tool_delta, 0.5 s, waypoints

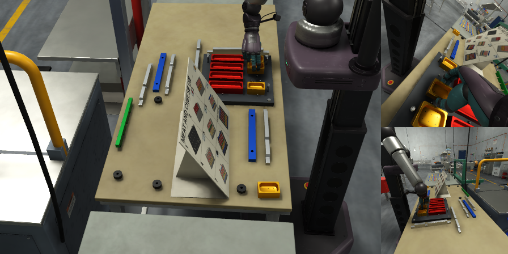R 238 1144 1541, 8 100 -1, -10 -1 -99, 40, tips 16 19 124, 24 74 126, 7 74 125, -10 43 56, -22 42 51. Base. Camera 2058, -2 70 72, 100 3 0

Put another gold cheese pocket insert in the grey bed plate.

R498499511500500501485t503529492i498485497m499486496r500500500l500500500 B500500500
